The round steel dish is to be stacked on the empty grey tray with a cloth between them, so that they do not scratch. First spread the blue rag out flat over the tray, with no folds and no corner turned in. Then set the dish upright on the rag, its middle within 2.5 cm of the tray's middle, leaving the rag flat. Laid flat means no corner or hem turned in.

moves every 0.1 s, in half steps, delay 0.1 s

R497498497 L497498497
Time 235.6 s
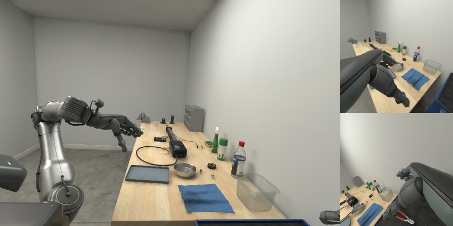C510 R582540312483547587590471533114t518487647i525624648m505625649r485625645l467623622e538601233 L466560416568574497475520405114t518513647i525376648m505376649r485375645l467377622e358550442

R499496498 L499496498
R499492498e499494502 L499492498e502490499
R499484498e500488500 L499484498e504484501
R497476497e500478500 L497476497e504474501
R497466497e500470500 L497466497e504466501
R497458497e500462500 L497458497e504456501
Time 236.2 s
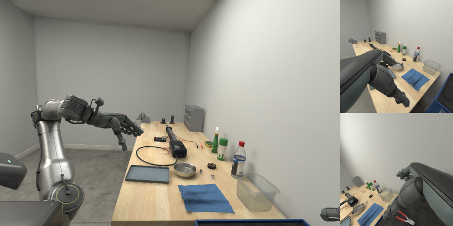C510 R583538312483547587590471533114t518487647i525624648m505625649r485625645l467623622e538598233 L466557416568574497475520405114t518513647i525376648m505376649r485375645l467377622e358547442

R497450497e500454500 L497450497e504448501
R499442498e500446500 L499442498e502442499
R499434498e499438502 L498434499e500438494
R499430498e499432504 L498430499e497436489
R497434497e499436502 L497434497e496438491
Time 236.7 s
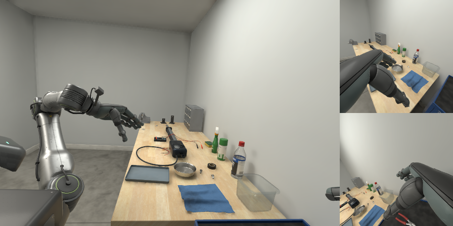C510 R583528312483547587590471533114t518487647i525624648m505625649r485625645l467623622e538586234 L466547416568574497475520405114t518513647i525376648m505376649r485375645l467377622e357536442

R497436497e499440502 L497436497e498438493
R497440497e500442500 L497438497e501440498
R497440497e500444500 L499440498e502440501
R497444497e500446500 L499444498e503442503
R497442497e500446500 L497444497e504442501
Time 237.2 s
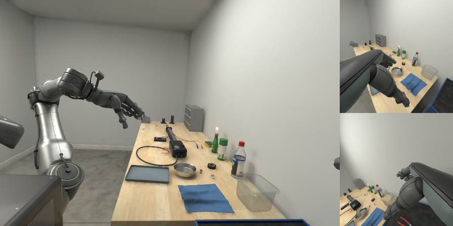C510 R583516312483547587590471533114t518487647i525624648m505625649r485625645l467623622e538575234 L466535416568574497475520405114t518513647i525376648m505376649r485375645l467377622e357525441

R497440497e499444502 L497442497e502440501
R497440497e499444502 L497440497e504440501
R497440497e499442502 L497438497e502438501
R497438497e499442502 L497438497e502438499
R499440498e499442502 L499440498e502438499
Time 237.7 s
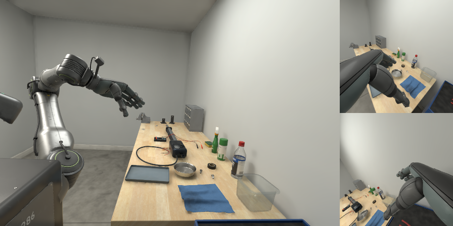C510 R582504312483547587590471533114t518487647i525624648m505625649r485625645l467623622e538563234 L466524416568574497475520405114t518513647i525376648m505376649r485375645l467377622e357514441

R499440498e499444502 L499442498e504440501
R497442497e499446502 L498442499e504440501
R497444497e499446502 L496442499e504442501
R497444497e499446502 L497442497e502442501
R497444497e500446500 L497444497e504442501
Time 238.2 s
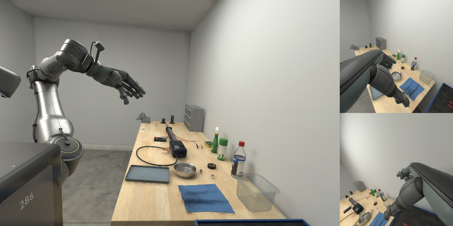C510 R583493312483547587590471533114t518487647i525624648m505625649r485625645l467623622e538552234 L466512416568574497475520405114t518513647i525376648m505376649r485375645l467377622e357503441

R497444497e499446502 L497444497e504440501
R497440497e499444502 L497440497e502440499
R499440498e499444502 L497440497e502440499
R499440498e499444502 L497442497e502440499
R497440497e499442502 L497440497e502438499
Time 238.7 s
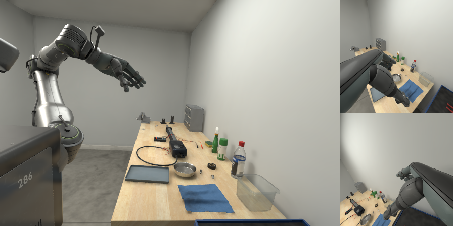C510 R583482312483547587590471533114t518487647i525624648m505625649r485625645l467623622e538541234 L466501416568574497475520405114t518513647i525376648m505376649r485375645l467377622e357492441

R497442497e500444500 L499442498e504438501
R497440497e500444500 L499440498e504438501
R497440497e499442502 L499440498e504438501
R497438497e499442502 L497440497e502438499
R497440497e499442502 L497440497e502438499
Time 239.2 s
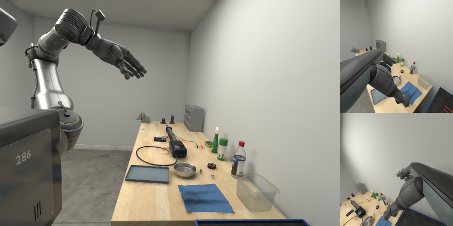C510 R583471312483547587590471533114t518487647i525624648m505625649r485625645l467623622e538530234 L466490416568574497475520405114t518513647i525376648m505376649r485375645l467377622e357480441

R497440497e499444502 L497440497e502440501
R497442497e500446500 L497442497e504440501
R497442497e500444500 L497442497e504440501
R497442497e500444500 L497442497e504440501
R497440497e499442502 L497440497e502438499
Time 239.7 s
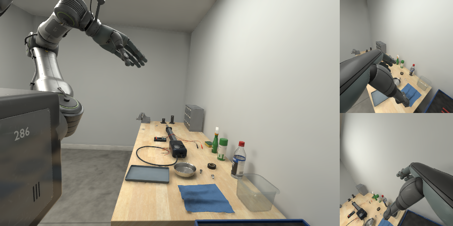C510 R583459312483547587590471533114t518487647i525624648m505625649r485625645l467623622e538519234 L466479416568574497475520405114t518513647i525376648m505376649r485375645l467377622e357469441

R497440497e499444502 L497440497e502438499
R497440497e499444502 L497440497e502438499
R497442495e500444500 L497440497e504440501
R497444495e500446500 L497444497e505440503
R497450497e500452500 L497450497e508442508
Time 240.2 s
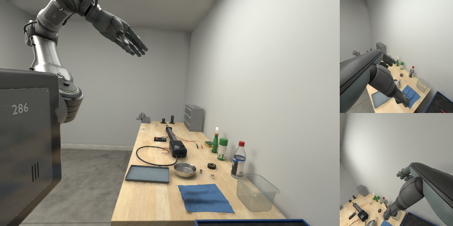C510 R583447312483547587590471533114t518487647i525624648m505625649r485625645l467623622e538507233 L466466416568574497475520405114t518513647i525376648m505376649r485375645l467377622e357457441

R497458497e500460500 L497458497e510450509
R497466497e500470500 L499466498e507460506
R499476498 L499476498e506472502
Le504482499
L497490497
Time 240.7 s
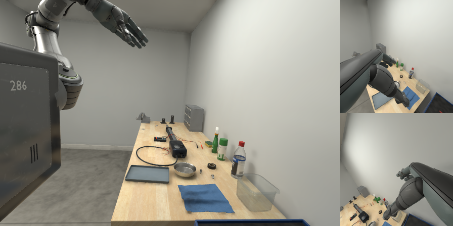C510 R583441313483547587590471533114t518487647i525624648m505625649r485625645l467623622e538501233 L466460416568574497475520405114t518513647i525376648m505376649r485375645l467377622e358451443

hold
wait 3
L497498497
hold
L499500496
L502504494499502502500
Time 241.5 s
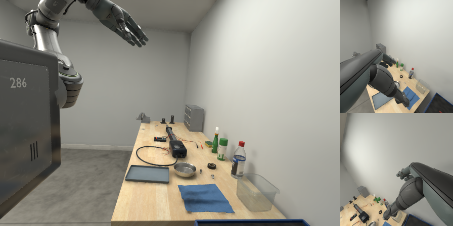C510 R583441313483547587590471533114t518487647i525624648m505625649r485625645l467623622e538501233 L466460416568574497475520405114t518513647i525376648m505376649r485375645l467377622e358450442

L504506493497504505500
L506510491496506507500
L511512490496506507500
L513516489496506509500
L514520485493508511500
